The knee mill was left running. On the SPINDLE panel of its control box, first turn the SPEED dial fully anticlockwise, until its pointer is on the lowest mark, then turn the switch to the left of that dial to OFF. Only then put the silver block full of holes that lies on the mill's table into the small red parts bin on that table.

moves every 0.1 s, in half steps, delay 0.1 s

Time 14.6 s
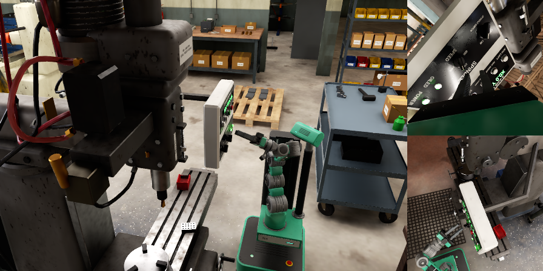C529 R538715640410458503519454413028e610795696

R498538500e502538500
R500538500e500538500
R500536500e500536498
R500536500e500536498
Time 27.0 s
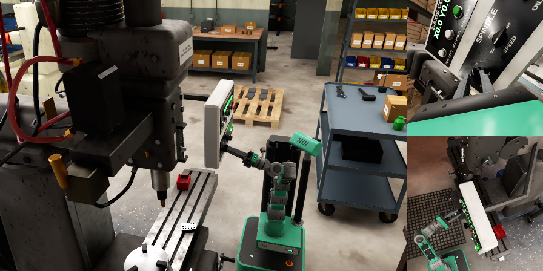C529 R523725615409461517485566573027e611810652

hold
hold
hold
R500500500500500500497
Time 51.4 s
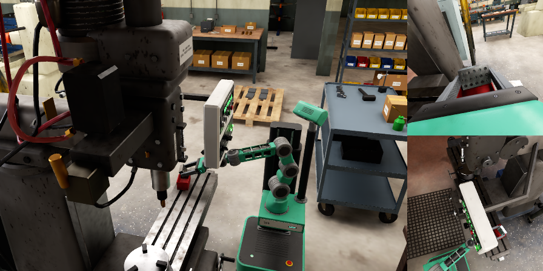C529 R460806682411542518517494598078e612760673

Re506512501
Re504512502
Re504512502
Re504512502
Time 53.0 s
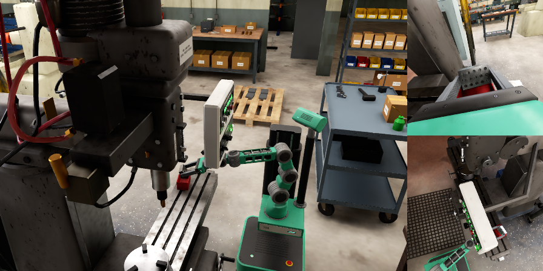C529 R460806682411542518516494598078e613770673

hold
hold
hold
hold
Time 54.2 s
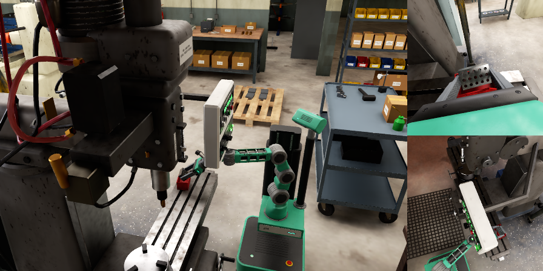C529 R460813681425563519518492598078e605771672

R502528500497500470500
R500524500495500470500
R498524502495502472500
R498524500495502472500
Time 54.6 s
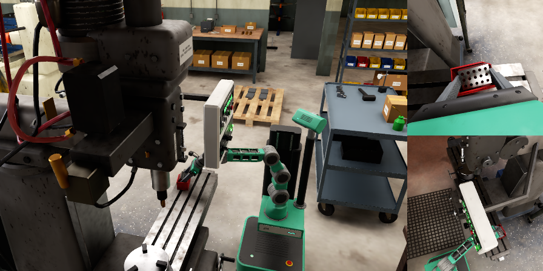C529 R460820681441579517516490598078e594773671

R500520498493500473500
R500516500493498475500
R500512500494498481500
R500512500494500485500
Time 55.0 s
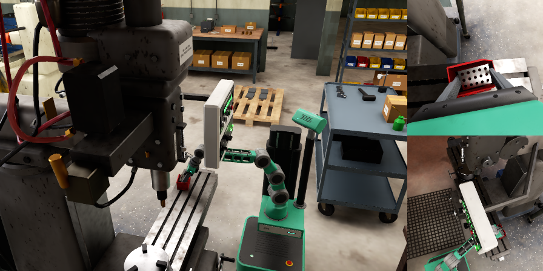C529 R460824681458590514514492599078e581777670

R500508500495500488500
R500504500495500492507
R502502500
R502504500
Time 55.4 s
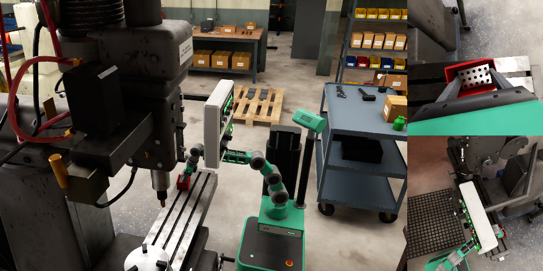C529 R460826681465593510514494599078e574780670

R500508500
R500512500500500498500
R500514500
R500520500498500498510
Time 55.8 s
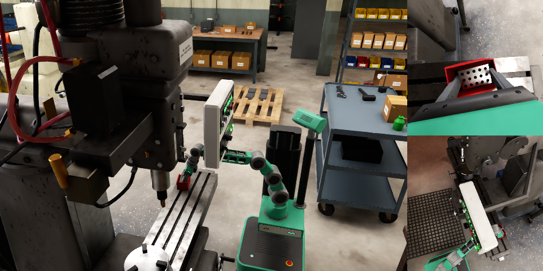C529 R460826681464593512513493599078e574780670

R500520500496502498504
R500506498
R500502500500500502500
R500494500503500506496
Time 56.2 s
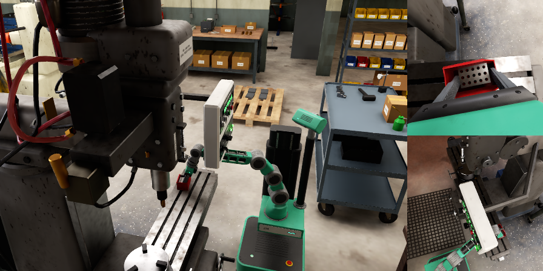C529 R460828681464593511513493599082e575780671

R498484500503502514500
R498476500506502519500
R500472500509502525500
R502466500509500531500
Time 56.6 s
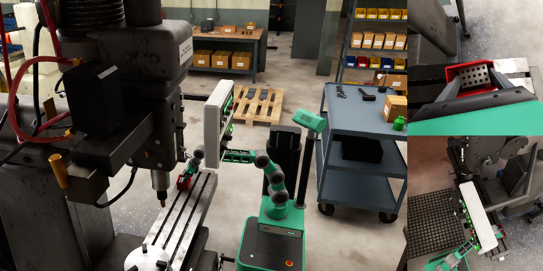C529 R460824681455588515515491598081e580777670

R502468500508500535500
R502466500506500538500
R500466498506500536500
R500464500504500536500
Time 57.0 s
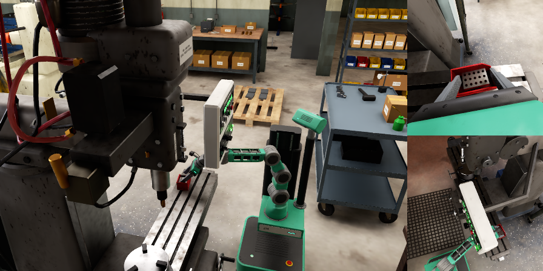C529 R460817681434573519518490598081e595773671

R500460500502500536500
R504458500500498536500
R522464498501498530500
R544474499501500524500
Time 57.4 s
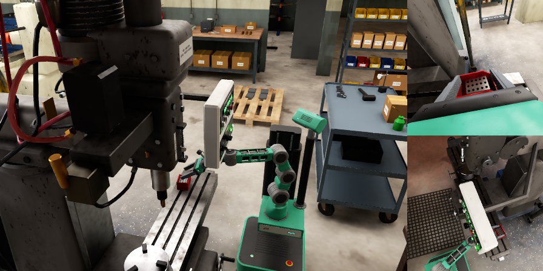C529 R460810681418554519519494598081e607771672

R560482498499500514500
R566492497
R558496498
R544496499
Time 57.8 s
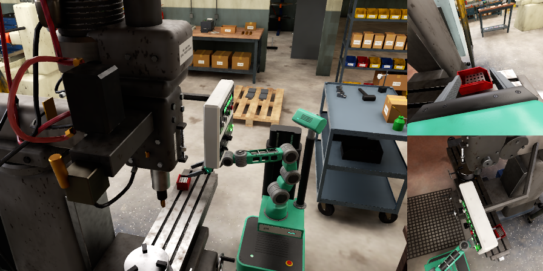C529 R473806680414546519519496598081e622772674

R524500499
hold
hold
R500498500
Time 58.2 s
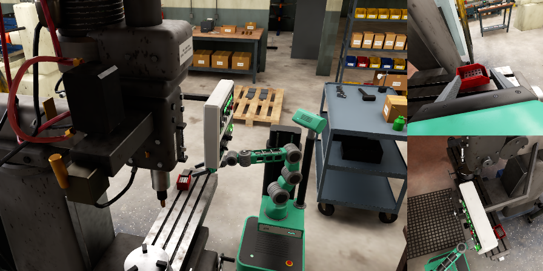C529 R477806680414547519520496598081e628773675

hold
hold
hold
hold
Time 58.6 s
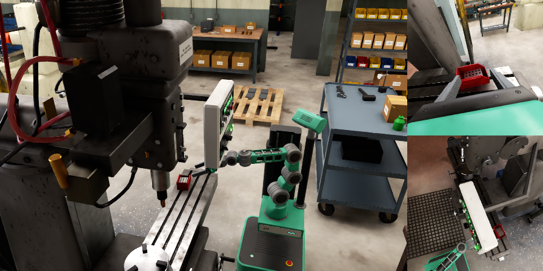C529 R477806680414547519520496598081e628773675

hold
hold
hold
hold
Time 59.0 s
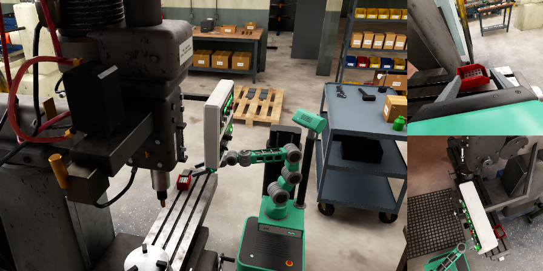C529 R477806680414547519520496598081e628773675

hold
hold
hold
hold
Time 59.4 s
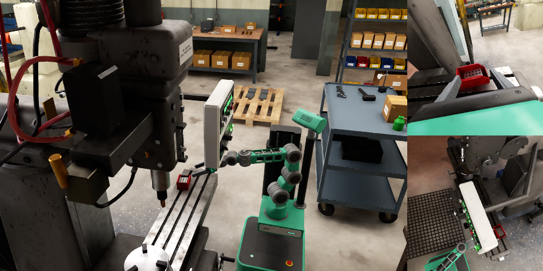C529 R477806680414547519520496598081e628773675

done
